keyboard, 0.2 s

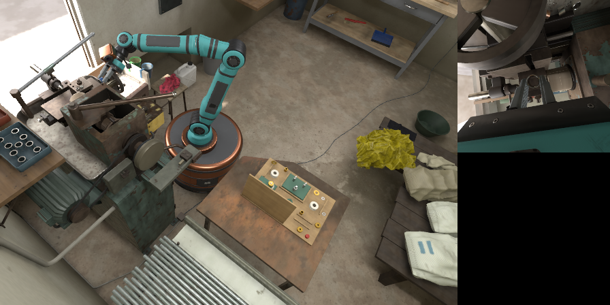R -520 1013 1095, -50 53 -68, 80 0 -59, 24. Base. Camera 2077, 10 82 56, 99 -13 0

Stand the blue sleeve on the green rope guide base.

> d32 r18 w24 i6 l4 x24
